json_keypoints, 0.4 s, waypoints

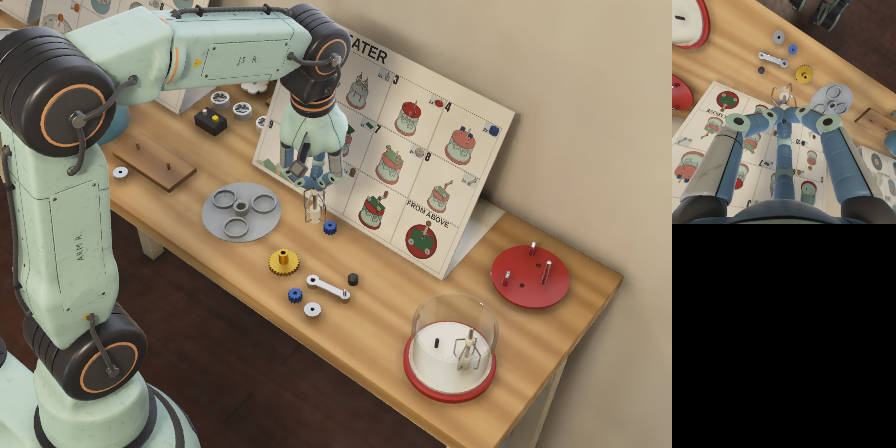R 353 -55 226, 1 2 -100, 4 100 2, 0, tips 0 -8 146, 7 4 146, -7 4 145. Base. Camera -312 -646 1170, 50 41 -76, 64 -77 0
{"arm": {"points": [352.6, -57.2, 346.3, 352.9, -65.4, 226.1, 353.8, -45.3, 226.4], "thumb": [0.0, -7.9, 145.7], "index": [6.7, 4.4, 145.5], "middle": [-7.0, 4.4, 145.4]}, "base": [0.0, 0.0, 0.000]}

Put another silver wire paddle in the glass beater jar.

{"arm": {"points": [351.4, -210.1, 347.5, 351.4, -222.1, 227.5, 352.6, -197.6, 227.5], "thumb": [0.0, 6.8, 136.9], "index": [-11.8, -6.2, 131.9], "middle": [10.5, -5.7, 132.9]}, "base": [0.0, 0.2, 0.000]}
